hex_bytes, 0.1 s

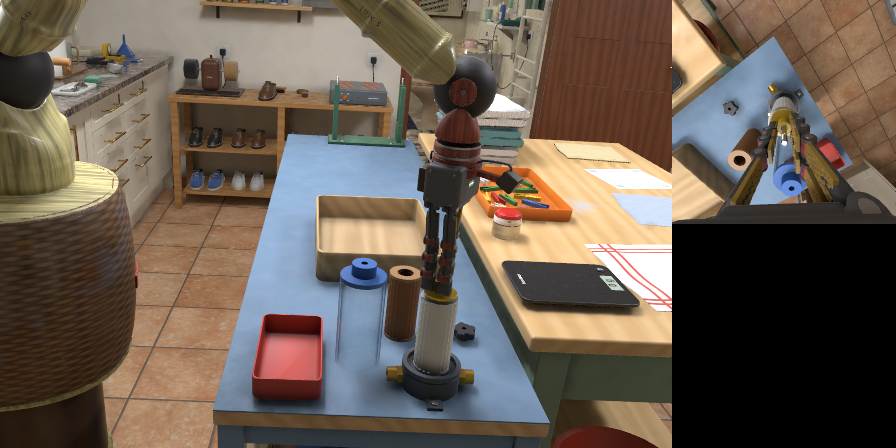R 178 404 819, 1 100 0, -52 0 -85, 19. Base. Camera 597, 2 37 93, 100 -5 0

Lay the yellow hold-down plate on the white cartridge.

800800815800800800ED8800800800
